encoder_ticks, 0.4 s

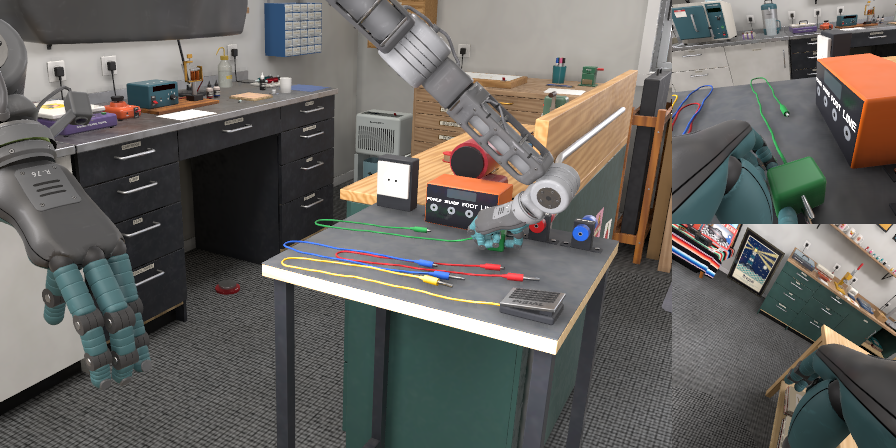R joints -6 88 -29 144 21 -57 76, 359 -289 247, 0 0 -100, 100 0 0, 96, tips 15 -12 123, 21 106 124, 4 106 125, -13 107 122. L joints 13 55 -42 47 56 -90 -163, 207 688 8, -17 43 -88, 93 36 -1, 17, tips 17 -23 107, 17 -68 107, 6 -43 71, -10 -41 63. Torso joints 602. Base. Camera 818 -527 508, -62 72 -33, 75 66 1
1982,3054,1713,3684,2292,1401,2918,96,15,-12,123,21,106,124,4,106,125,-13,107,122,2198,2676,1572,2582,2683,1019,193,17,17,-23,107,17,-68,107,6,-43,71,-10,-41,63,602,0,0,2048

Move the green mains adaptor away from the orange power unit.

1982,3054,1713,3684,2292,1401,2918,96,15,-12,123,21,106,124,4,106,125,-13,107,122,2179,2703,1581,2628,2697,1004,208,2,19,-44,99,21,-48,97,6,-43,66,-10,-41,58,602,0,0,2048
